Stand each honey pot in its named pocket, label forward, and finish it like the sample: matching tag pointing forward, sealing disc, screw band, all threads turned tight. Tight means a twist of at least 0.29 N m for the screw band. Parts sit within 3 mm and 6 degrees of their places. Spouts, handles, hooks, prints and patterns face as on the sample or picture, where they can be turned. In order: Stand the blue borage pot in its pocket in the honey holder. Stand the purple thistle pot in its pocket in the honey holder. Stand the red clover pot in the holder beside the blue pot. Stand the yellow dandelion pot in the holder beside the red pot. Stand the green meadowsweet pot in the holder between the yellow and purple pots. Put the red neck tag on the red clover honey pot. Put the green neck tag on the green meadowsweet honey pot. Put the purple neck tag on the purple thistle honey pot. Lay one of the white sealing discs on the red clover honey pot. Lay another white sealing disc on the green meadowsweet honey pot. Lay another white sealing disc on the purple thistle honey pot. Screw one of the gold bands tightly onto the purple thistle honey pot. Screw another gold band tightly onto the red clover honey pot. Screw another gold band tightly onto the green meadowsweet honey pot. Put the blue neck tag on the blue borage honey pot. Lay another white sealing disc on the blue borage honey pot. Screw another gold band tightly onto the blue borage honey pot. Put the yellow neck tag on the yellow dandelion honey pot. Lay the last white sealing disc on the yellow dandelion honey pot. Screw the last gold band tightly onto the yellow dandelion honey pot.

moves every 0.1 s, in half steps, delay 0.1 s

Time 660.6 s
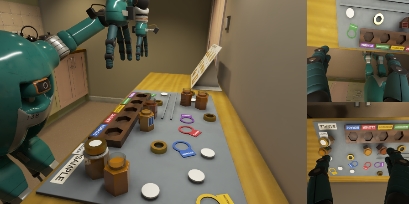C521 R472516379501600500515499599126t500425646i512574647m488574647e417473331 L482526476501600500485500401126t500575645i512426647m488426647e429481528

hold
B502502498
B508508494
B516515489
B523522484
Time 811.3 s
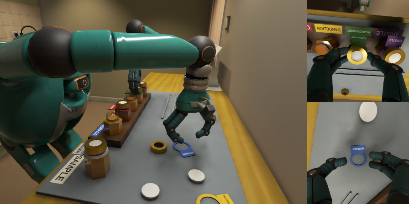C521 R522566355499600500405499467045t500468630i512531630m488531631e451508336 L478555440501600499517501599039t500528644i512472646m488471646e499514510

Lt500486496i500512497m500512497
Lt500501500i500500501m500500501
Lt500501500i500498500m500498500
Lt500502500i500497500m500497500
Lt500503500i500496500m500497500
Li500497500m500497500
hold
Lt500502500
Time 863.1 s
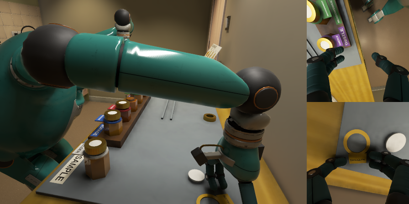C521 R534577314500600501482499598046t500468630i512531631m488531630e460507318 L460543474500600500412500548065t500542645i512460646m488460646e452499547

R500508500
hold
hold
Rt500506500i500496500m500496500
R500506500i500495500m500495500
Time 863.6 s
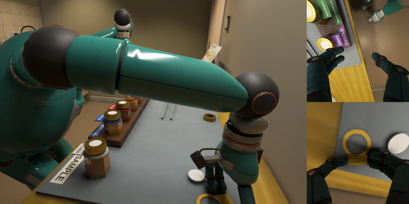C521 R534578314500600501482499598046t500468629i512531630m488531630e460508318 L460543474500600500412500548065t500542645i512460646m488460646e452499547

hold
R500504500t500504500i500495500m500495500
Ri500495500m500495500
Ri500495500m500495500
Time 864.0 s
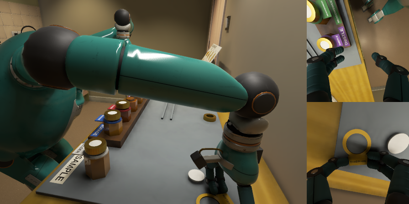C521 R534578314500600501482499598036t500473629i512526630m488526630e460508318 L460543474500600500412500548065t500542645i512460646m488460646e452499547

Rt500499500i500499500m500499500
R499504498t500502499i500498499m500498499
R499502498i500499499m500499499
R499498498
R499492498t500503500i500497500m500497500
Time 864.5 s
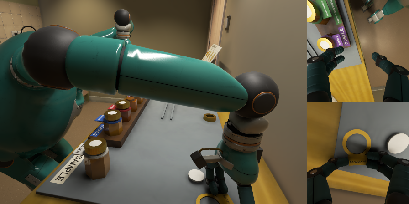C521 R534578314500600501482499598035t500473629i512525630m488525630e460508318 L460543474500600500412500548065t500542645i512460646m488460646e452499547

R500486500t500503499
R499474503500498500500t500504499i500496499
R493462512500492500500t500505499m500496499
R478454533500474500500t500506498i500495498m500495498
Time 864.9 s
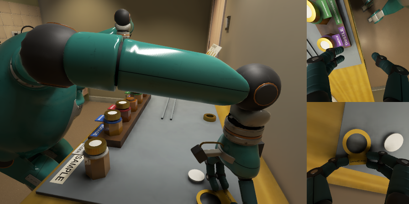C521 R533574315500600501481499598035t500473629i512525631m488525631e460507318 L460543474500600501412500548065t500542645i512460646m488460646e452499547

R463448556500456500500
R449450578500442500500t500507497i500494498m500494498
R438456593501432502500
R435464599501424502500
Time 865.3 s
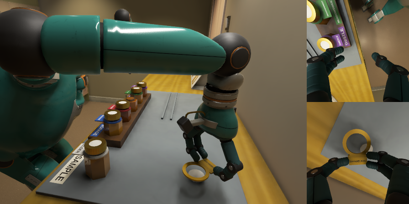C521 R525563328500600501448499586035t500473630i512525631m488525631e453503315 L460543474500600501412500548065t500542645i512460646m488460646e452499547

R436470601501420502500
R434474601501418502500
R432476602501414502500
R433478604501412502500
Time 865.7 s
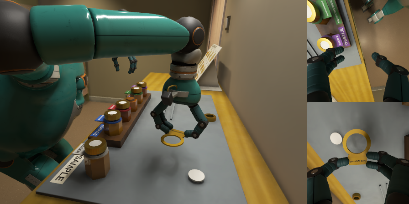C521 R510557350499600500409500541035t500473630i512525631m488525631e447501312 L460543474500600501412500548065t500542645i512460646m488460646e452499547

R433482604501412502500e512486512
R433484604501414502500
R433484604501414502500
R432488602501414502500t500508497i500493498m500493498
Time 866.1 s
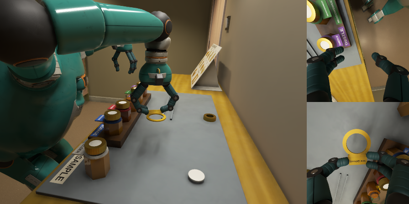C521 R496553373500600499403499477035t500473630i512525631m488525631e450498315 L460543474500600501412500548065t500542645i512460646m488460646e452499547

R433492604502416504500
R433492604502418504500
R435494603501422502500e562476563
R437500598503428501500
